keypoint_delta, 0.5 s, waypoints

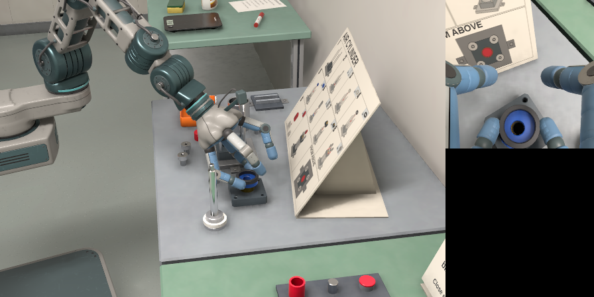R 42 686 1084, 64 71 -30, -75 50 -43, 71, tips 0 -45 157, 44 0 156, 0 45 157, -45 0 157. Base. Camera 767, -2 51 86, 100 4 0

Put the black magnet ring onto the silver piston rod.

R500500500497502498503497502t500501501i499500501m500499501r501500501 B500500500
